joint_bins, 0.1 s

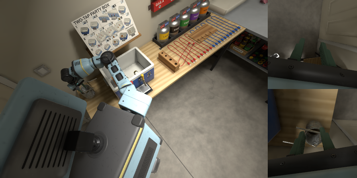R joints 112 42 -99 88 96 -87 59, 526 -257 253, 1 -1 -100, 24 97 0, 36. L joints 80 86 -56 131 -108 82 101, 411 408 308, 49 9 -86, 74 -57 36, 38. Torso joints 495. Base. Camera -187 -71 1079, 33 -36 -87, -89 -43 -16

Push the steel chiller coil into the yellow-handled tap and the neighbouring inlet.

121 126 127 113 126 133 133 94 128 128 128 128 128 128 128 88 128 128 128 128
